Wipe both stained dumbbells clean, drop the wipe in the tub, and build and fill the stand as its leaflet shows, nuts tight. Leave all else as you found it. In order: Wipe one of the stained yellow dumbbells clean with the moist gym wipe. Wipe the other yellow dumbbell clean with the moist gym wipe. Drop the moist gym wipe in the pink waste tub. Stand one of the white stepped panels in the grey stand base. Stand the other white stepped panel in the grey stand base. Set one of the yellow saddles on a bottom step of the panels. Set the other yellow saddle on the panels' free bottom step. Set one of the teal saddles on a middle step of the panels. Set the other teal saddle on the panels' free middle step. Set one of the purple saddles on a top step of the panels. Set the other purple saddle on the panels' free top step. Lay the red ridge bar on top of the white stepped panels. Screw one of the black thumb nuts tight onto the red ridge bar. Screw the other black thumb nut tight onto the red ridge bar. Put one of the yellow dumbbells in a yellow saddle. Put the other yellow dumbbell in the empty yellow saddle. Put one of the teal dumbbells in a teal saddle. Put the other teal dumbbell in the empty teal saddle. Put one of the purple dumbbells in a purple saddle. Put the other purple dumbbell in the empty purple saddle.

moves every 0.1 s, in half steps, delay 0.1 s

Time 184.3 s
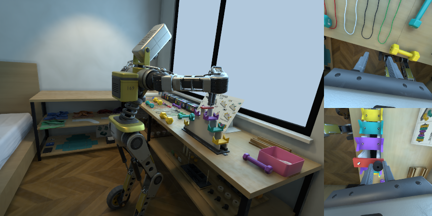C515 R585556509500600500577500564026e568514440 L503566627500600500548500412052e431504635

hold
hold
R500502500502546501500
R500502500502592501500
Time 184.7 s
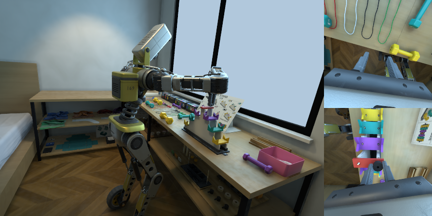C515 R585556509500600500580500560026e568514440 L502566627500600500548500412052e431504635

R500502500500608500500
R500502500500608500500e498492499
R500502500500608500500
R500502500500610500500
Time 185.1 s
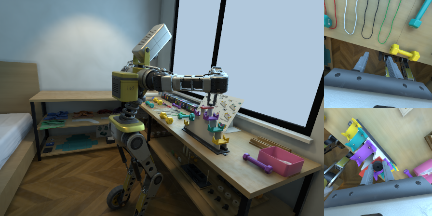C515 R585556509500600500599500483026e568513440 L502566627500600500548500412052e431504635

R500502500500610500500
R500502500500608500500
R500502500500608500500
R500502500500608500500e498494499
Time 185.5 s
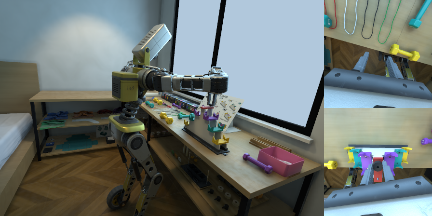C515 R585556509500600500554500416026e568513440 L502566627500600500548500412052e431504635

R500502500500608500500
R501502498500610500500
R501502498500610500500
R501502498500608500500
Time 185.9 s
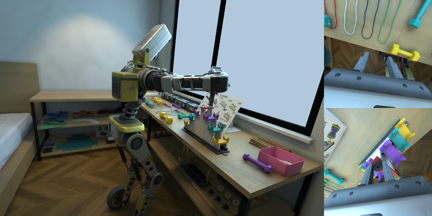C515 R585556509500600500474500403026e568513440 L502566627500600500548500412052e431504635

R501502498500608500500e498492499
R503502500500610500500
R503502500500610500500
R501502498500602500500
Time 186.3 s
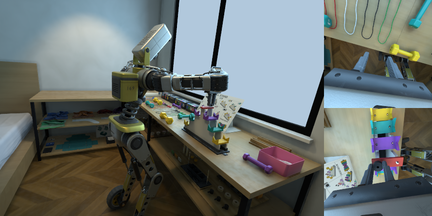C515 R585556509500600500411500454026e567512440 L502566627500600500548500412052e431504635

R500502500500562500500
R500502500500522500500
hold
hold
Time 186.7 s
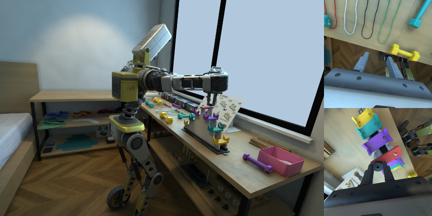C515 R585556509500600500400500491026e568512440 L502566627500600500548500412052e431504635

R501502498500498500510
R501502498500498500509
R500500500
hold
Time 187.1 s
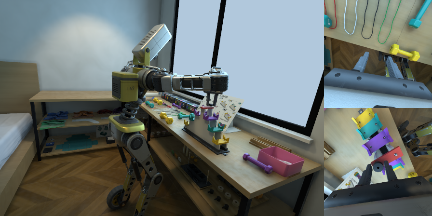C515 R585556509500600500400500491035e567512440 L503566627500600500548500412052e431504635

R499498502500492500500
R500500500500454500500
R500500500500416500500
R500500500500398500500e500500500
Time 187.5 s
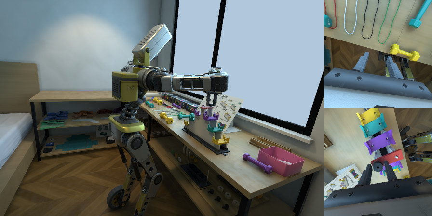C515 R585556509500600500406500467035e568512440 L503566627500600500548500412052e431504635

R500500500500394500500
R500500500500394500500
R500500500500396500500
R500500500500396500500e498498496
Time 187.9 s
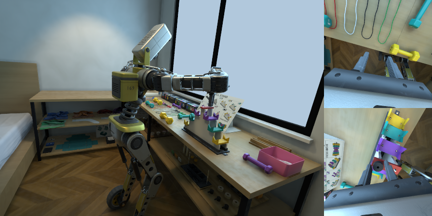C515 R585556509500600500458500409035e568513440 L503566627500600500548500412052e431504635

R500500500500394500500
R500500500500394500500
R500500500500394500500
R500500500500394500500
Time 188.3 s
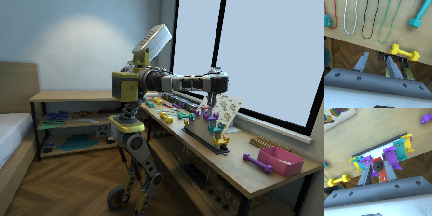C515 R585556509500600500536500407035e568513440 L503566627500600500548500412052e431504635

R500500500500394500500e500498500
R502500501500394500500
R500500500502394501500
R500500500502394501500
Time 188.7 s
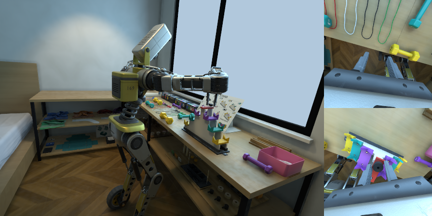C515 R585556509500600500593500462035e568513440 L503566627500600500548500412052e431504635

R500500500500396500500
R500500500501396498500e498496499
R500500500500394500500
R500500500500394500500
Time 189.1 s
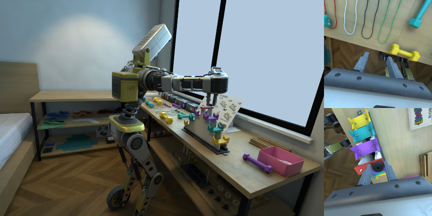C515 R585556509500600500591500541035e568514440 L502566627500600500548500412052e431504635

R500500500500394500500
R500500500500394500500
R500500500500394500500
R500502500500394500500e500498500
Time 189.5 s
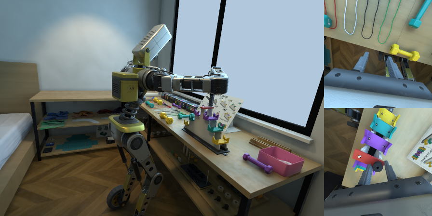C515 R585556509500600500533500594035e568515440 L503566627500600500548500412052e431504635

R500500500500394500500
R500498500500396500500
R500500500500396500500
R500500500500394500500
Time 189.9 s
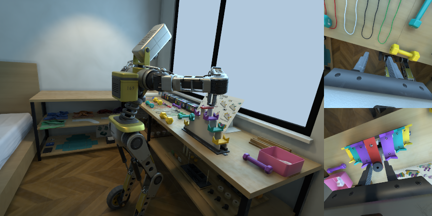C515 R585556509500600500455500589035e568515440 L503566627500600500548500412052e431504635

R500502500500400500500
R501500498500428500500
R501500498500460500500e498492499
R500500500500482500500
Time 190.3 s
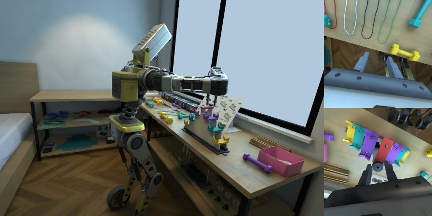C515 R585556509500600500411500546035e568516440 L503566627500600500548500412052e431504635

hold
R500500500
R500500500500502500465
hold
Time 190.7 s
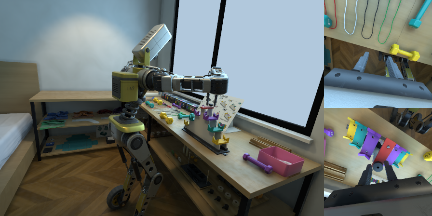C515 R585556509500600500409500541035e568515440 L503566627500600500548500412052e431504635

R500500500500500500500
hold
R500500500500508500500
R500500500500546500500
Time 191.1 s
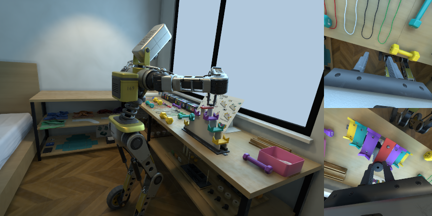C515 R585556509500600500409500542026e568515440 L503566627500600500548500412052e431504635

R500500500500586500500
R500500500500604500500
R500500500500606500500
R500500500500606500500
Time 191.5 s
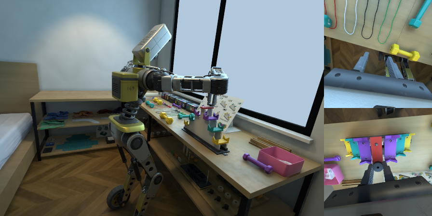C515 R585556509500600500453500588026e568515440 L503566627500600500548500412052e431504635

R500500500500608500500e498494496
R500500500500608500500
R500500500500608500500
R500500500500608500500
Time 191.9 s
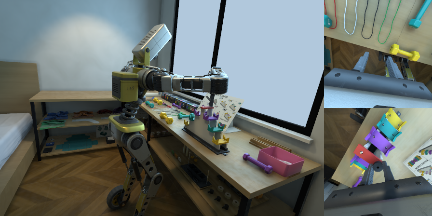C515 R585556509500600500532500595026e568514440 L503566627500600500548500412052e431504635

R500500500500608500500
R500500500500608500500e498492499
R500500500500608500500
R500500500500606500500
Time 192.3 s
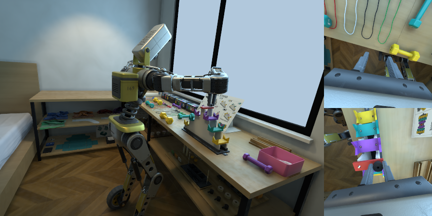C515 R585556509500600500591500541026e568514440 L503566627500600500548500412052e431504635

R500500500500606500500
R500500500500608500500
R500500500500608500500
R500500500500608500500
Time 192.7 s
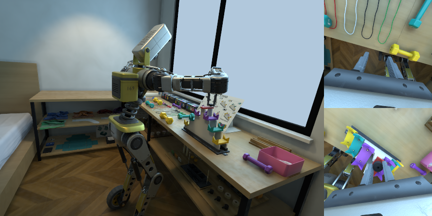C515 R585556509500600500592500461026e568514440 L502566627500600500548500412052e431504635

R500500500500608500500e498492499
R500500500500608500500
R500498500500608500500
R500498500500608500500
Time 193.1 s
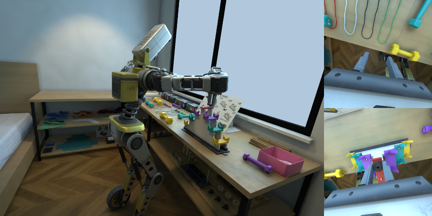C515 R585556509500600500534500406026e568513440 L502566627500600500548500412052e431504635

R500498500500608500500
R500498500500608500500
R500498500500606500500e498490499
R500498500500606500500
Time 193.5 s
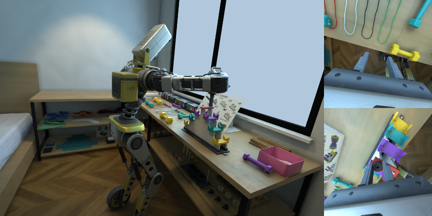C515 R585556509500600500454500411026e568513440 L503566627500600500548500412052e431504635

R500498500500608500500
R500498500500608500500
R500498500500600500500
R500498500500562500500
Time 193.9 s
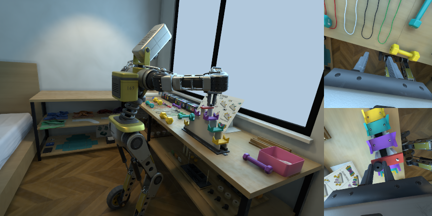C515 R585557509500600500404500472026e568512440 L503566627500600500548500412052e431504635

R500498500500522500500
hold
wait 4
R500496500
hold
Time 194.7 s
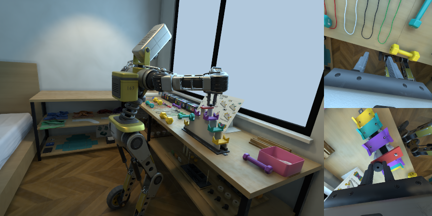C515 R585557509500600500400500490026e568512440 L503566627500600500548500412052e431504635

hold
R498496499500500500510
R498496499500500500509
hold
hold
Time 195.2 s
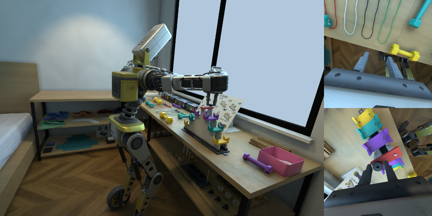C515 R585556509500600500400500490035e567512440 L502566627500600500548500412052e431504635

R500502500500476500500
R500502500500432500500
R500500500500404500500e498494499
R500500500500396500500
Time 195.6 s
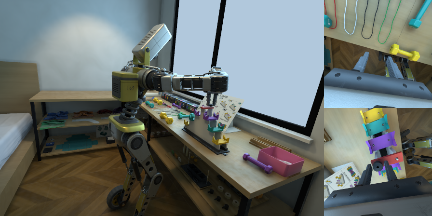C515 R585556509500600500409500458035e568512440 L503566627500600500548500412052e431504635

R500500500500394500500
R500500500500394500500
R500500500500396500500
R500500500500394500500
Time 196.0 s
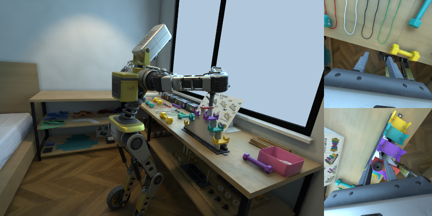C515 R585556509500600500468500405035e568512440 L503566627500600500548500412052e431504635

R500500500500394500500
R500500500500394500500e500498500
R500500500500394500500
R500500500500394500500
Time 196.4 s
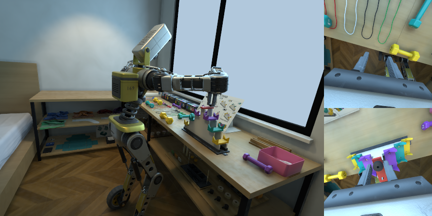C515 R585556509500600500546500411035e568513440 L503566627500600500548500412052e431504635

R500500500500394500500
R500500500502396501500
R500500500502396501500e498498496
R500500500500394500500
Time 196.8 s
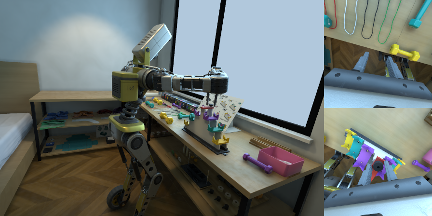C515 R585556509500600500596500472035e568514440 L503566627500600500548500412052e431504635

R502500501500394500500
R500500500500394500500
R500500500500394500500
R500500500500394500500
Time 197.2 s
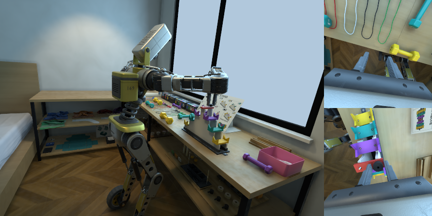C515 R585556509500600500586500550035e568514440 L503566627500600500548500412052e431504635

R500500500500394500500e500500500
R500500500500396500500
R500500500500396500500
R500500500500394500500
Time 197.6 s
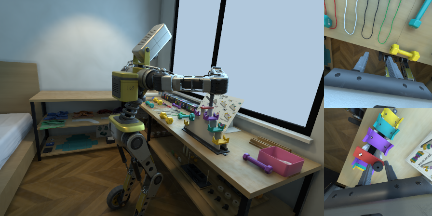C515 R585556509500600500524500597035e568515440 L503566627500600500548500412052e431504635

R500500500500394500500e498496496
R500500500500394500500
R500500500500394500500
R500500500499394502500
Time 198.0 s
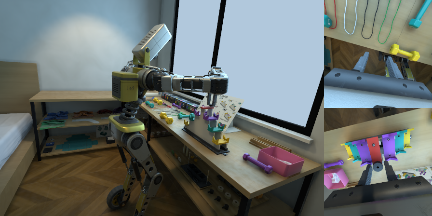C515 R585556509500600500446500584035e568515440 L502566627500600500548500412052e431504635

R500500500500412500500
R500502500500446500500
R500502500500474500500
R500500500500490500500
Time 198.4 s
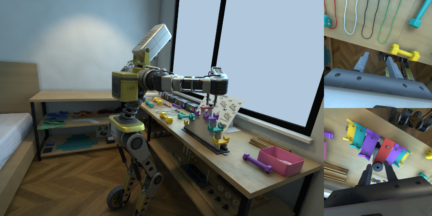C515 R585556509500600500410500543035e568516440 L502566627500600500548500412052e431504635

hold
hold
R500500500500500500465
hold
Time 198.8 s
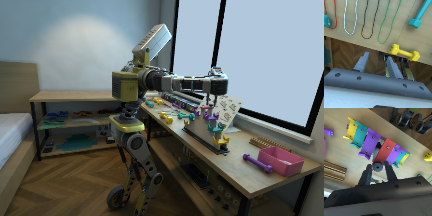C515 R585556509500600500409500541032e568516440 L503566627500600500548500412052e431504635

hold
hold
R500500500500526500500
R500500500500570500500
R500500500500598500500e498490499
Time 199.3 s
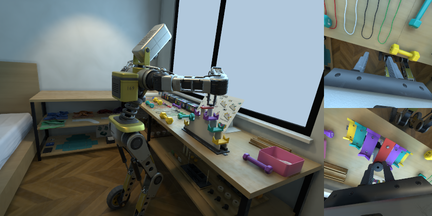C515 R585556509500600500412500548026e568516440 L503566627500600500548500412052e431504635

R500500500500606500500
R500500500500608500500
R500500500500608500500
R500500500500608500500
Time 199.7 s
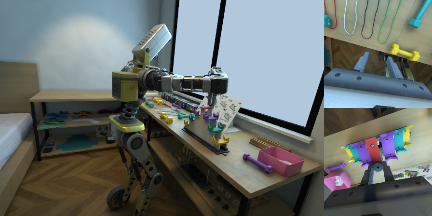C515 R585556509500600500472500596026e568515440 L503566627500600500548500412052e431504635

R500500500500608500500
R500500500500608500500
R500500500500606500500e498492499
R500500500500606500500
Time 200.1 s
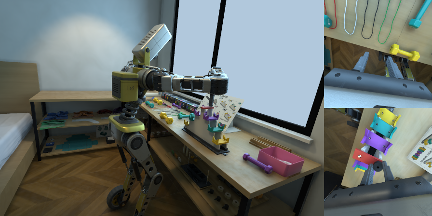C515 R585556509500600500551500586026e568515440 L503566627500600500548500412052e431504635

R500500500500608500500
R500500500500608500500
R500500500500608500500
R500500500500608500500
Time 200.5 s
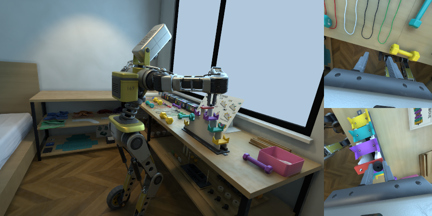C515 R585556509500600500598500522026e568514440 L503566627500600500548500412052e431504635

R500500500500608500500e498490499
R500500500500608500500
R500500500500608500500
R500500500500608500500
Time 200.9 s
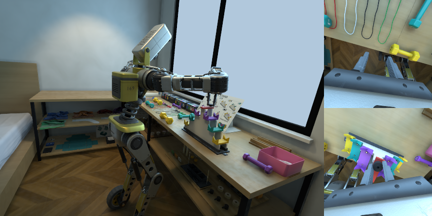C515 R585556509500600500582500443026e568513440 L502566627500600500548500412052e431504635

R500500500500608500500
R500500500500608500500
R500500500500608500500
R500500500500608500500e498490499
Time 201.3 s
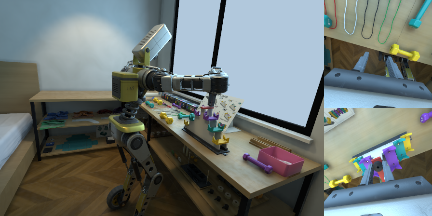C515 R585556509500600500514500401026e568513440 L503566627500600500548500412052e431504635

R500500500500608500500
R500498500500608500500
R500498500500608500500
R500498500500608500500
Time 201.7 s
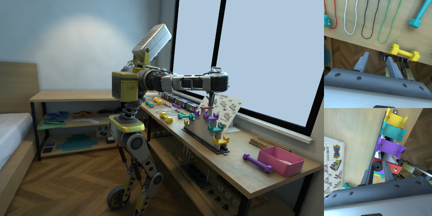C515 R585556509500600500437500423026e568512440 L503566627500600500548500412052e431504635

R500498500500608500500
R500498500500582500500
R500498500500540500500
hold
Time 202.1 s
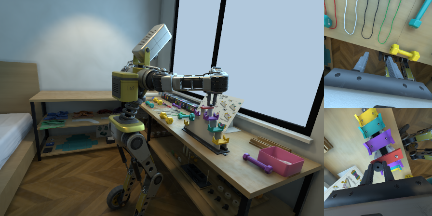C515 R585556509500600500401500486026e568512440 L503566627500600500548500412052e431504635

hold
R500498500500500500510
R500498500500500500509
hold
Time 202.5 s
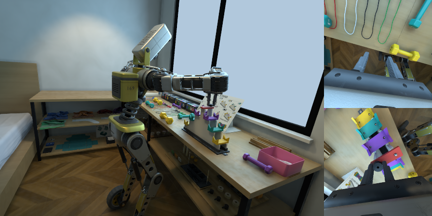C515 R585556509500600500400500491031e568512440 L503566627500600500548500412052e431504635

hold
R500502500500492500500
R500500500500454500500
R500500500500414500500e498496496
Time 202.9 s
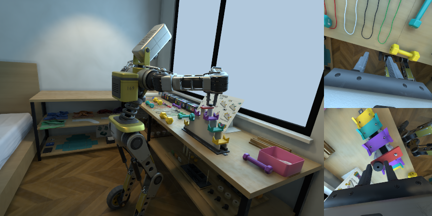C515 R585556509500600500401500489035e568512440 L503566627500600500548500412052e431504635

R500500500500398500500
R500500500500396500500
R500500500500394500500
R500500500500394500500
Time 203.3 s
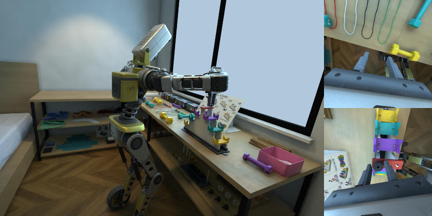C515 R585556509500600500432500426035e568512440 L502566627500600500548500412052e431504635

R500500500500394500500
R500502500500394500500e500500500
R500500500500394500500
R500500500500394500500
